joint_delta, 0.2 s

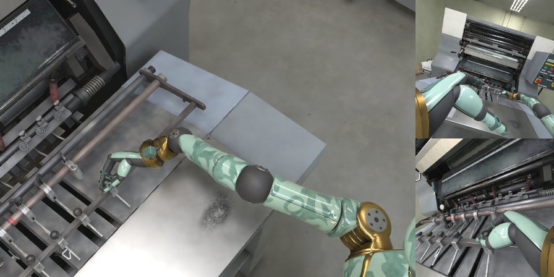R joints 110 18 -43 55 112 -55 -16, 587 -357 1056, 57 72 -40, 68 -69 -26, 0, tips 16 37 103, 14 47 104, 5 34 61. L joints 125 50 105 81 136 66 -128, 380 76 1346, -25 -85 -46, -95 30 -5, 81, tips 13 10 103, 18 -89 104, 3 -89 105. Torso joints 726. Camera 429 125 2176, -6 -46 -88, -100 10 2

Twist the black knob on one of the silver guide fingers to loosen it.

R436569517351467442549500t501525486i505477488m500504510 L499499500499500500499500
